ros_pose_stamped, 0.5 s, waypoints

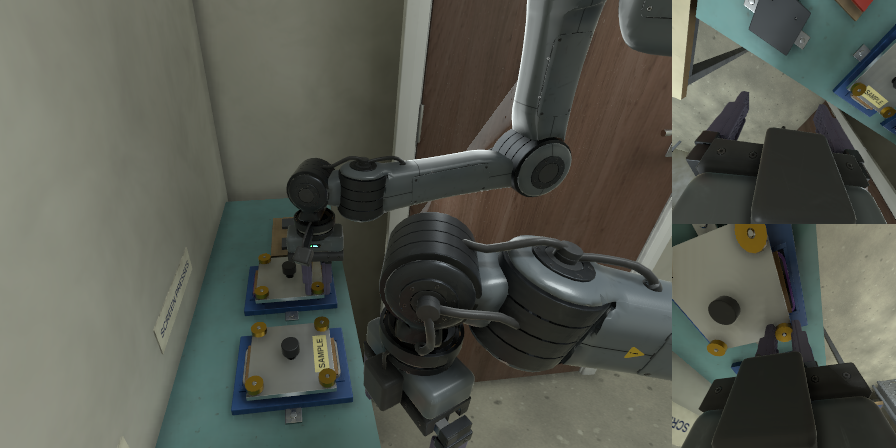R 338 -368 49, 0 1 -100, -90 44 0, 23. L 390 -41 129, 0 0 -100, 0 -100 0, 94. Base. Camera 557 123 517, -40 -75 -53, -88 47 -1
right_pose: {position: {x: 0.3379, y: -0.3681, z: 0.0487}, orientation: {x: -0.529, y: 0.848, z: 0.003, w: 0.001}}
right_gripper: {position: 0.0231}
left_pose: {position: {x: 0.3897, y: -0.0412, z: 0.1289}, orientation: {x: -1.000, y: 0.000, z: 0.000, w: 0.000}}
left_gripper: {position: 0.0940}
base: {forward: 0.0000, left: 0.0000, turn_left: 0.000}

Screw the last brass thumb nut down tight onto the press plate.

right_pose: {position: {x: 0.3378, y: -0.3686, z: 0.0487}, orientation: {x: -0.054, y: 0.999, z: 0.000, w: 0.000}}
right_gripper: {position: 0.0000}
left_pose: {position: {x: 0.3900, y: -0.0416, z: 0.1292}, orientation: {x: -1.000, y: 0.000, z: 0.000, w: 0.000}}
base: {forward: -0.0002, left: -0.0001, turn_left: 0.000}
